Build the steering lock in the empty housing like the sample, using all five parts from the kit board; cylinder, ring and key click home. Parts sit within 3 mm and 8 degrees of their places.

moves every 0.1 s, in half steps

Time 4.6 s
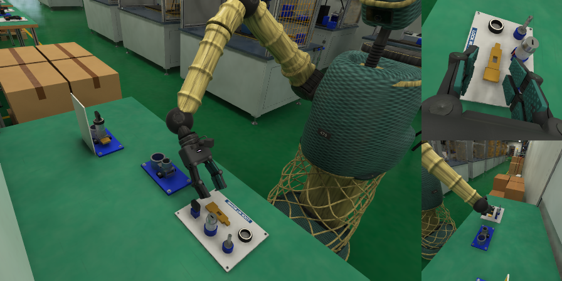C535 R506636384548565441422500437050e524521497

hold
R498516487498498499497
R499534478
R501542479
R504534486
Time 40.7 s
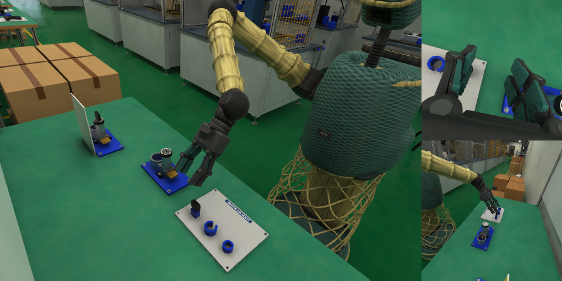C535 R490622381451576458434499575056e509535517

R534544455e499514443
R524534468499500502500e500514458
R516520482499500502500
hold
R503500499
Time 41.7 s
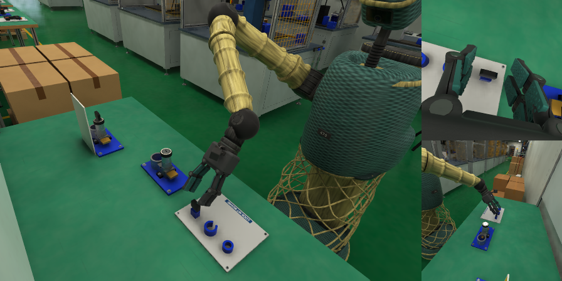C535 R495630373450575456434500575056e509539506

R491542492e489522487
R492534493e488522488
R497518498
hold
hold
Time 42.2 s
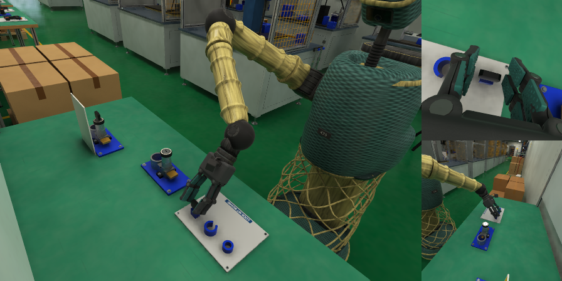C535 R493638372450575456434500575048e507543504

R500498500500500500460
R500500500500500500460
R500500500500500500460
R500500500500500500468
hold
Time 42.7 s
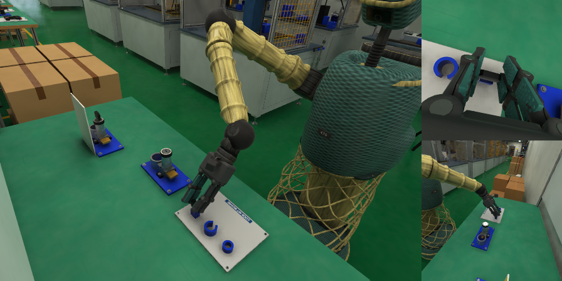C535 R493638372450575456434500575031e507543504

hold
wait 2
R501480498
R500456500
R501432503e514470520
R497420505e513470529
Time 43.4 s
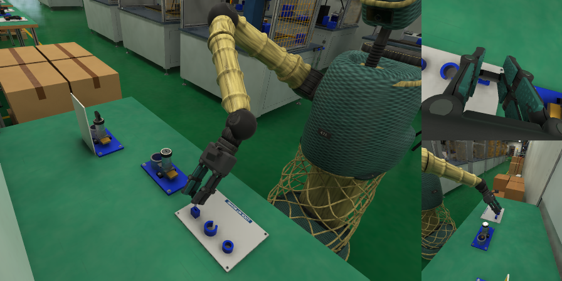C535 R493629372450575456434500575031e509538506

R487414518e512466542
R476414537e510468557
R466434556e502480574
R455456571e496494584
R448478578e491506588
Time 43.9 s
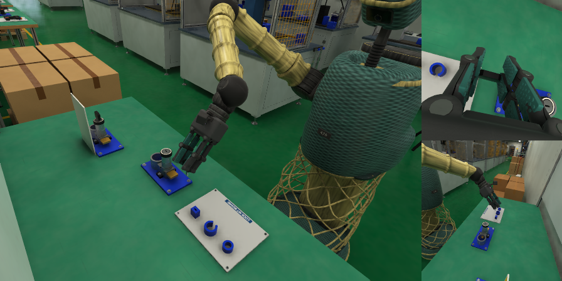C535 R484610386450575456434500575031e510532523

R447492585e491512588
R447500585e492516586
R448500583e495518586
R452500576e497520578
R456500569e498520569
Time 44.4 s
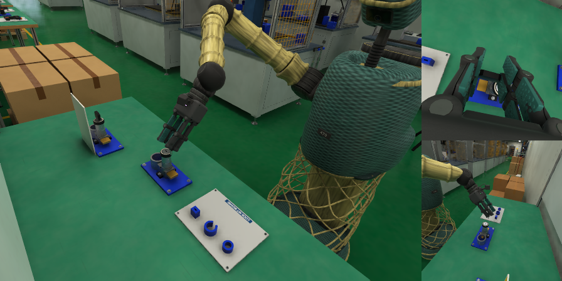C535 R470610408450575456434500575031e508537547

R469504551e499516551
R480510533e499512532
R491508515
hold
hold
hold
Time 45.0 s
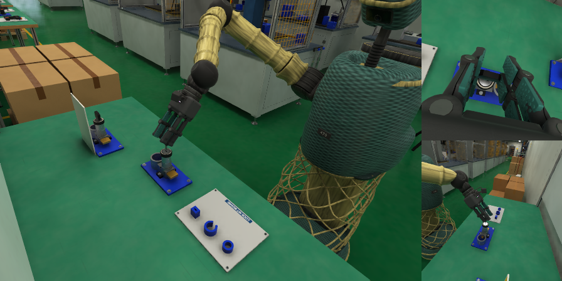C535 R466611414450575456434500575031e508540555

R500504500
R500510500
R500514500
R500516500
R501520498
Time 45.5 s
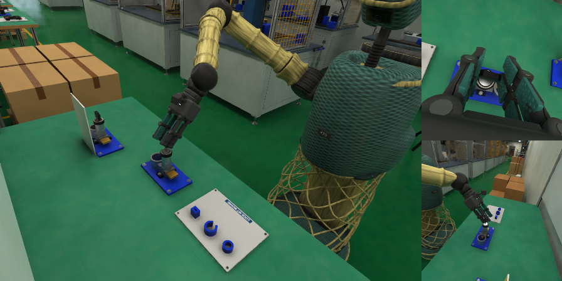C535 R466613414450575456434500575031e507540555

R501522498
R500526500
R500524500e491514499
R500522500
hold
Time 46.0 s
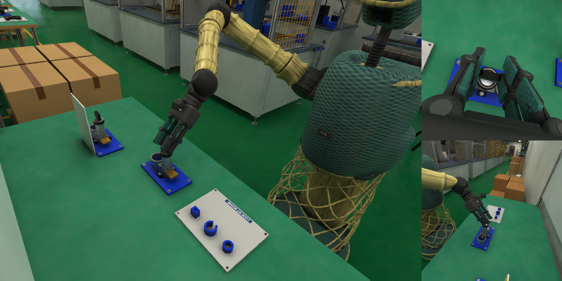C535 R466618414450574456434500575031e506542554

hold
R500504500
R500498500
hold
hold
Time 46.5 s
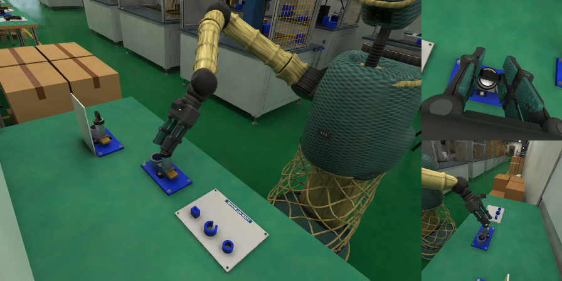C535 R466618414450575456434500575031e506542554

R500498500502500501517
hold
R500498500500500500500
hold
R503488502500500500540
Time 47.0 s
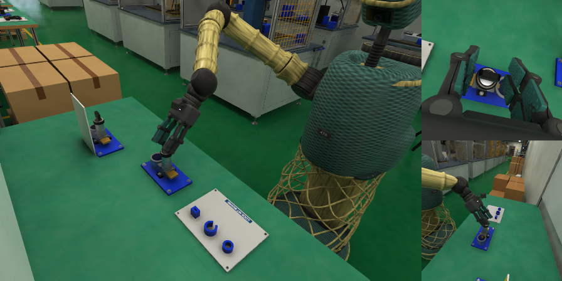C535 R466618414450575456434500575051e506542554

R510472506500500500540
R518450513500500500540e514484523
R525432520500500500528e521480531
R526422523e524474533
R527422521e525474532
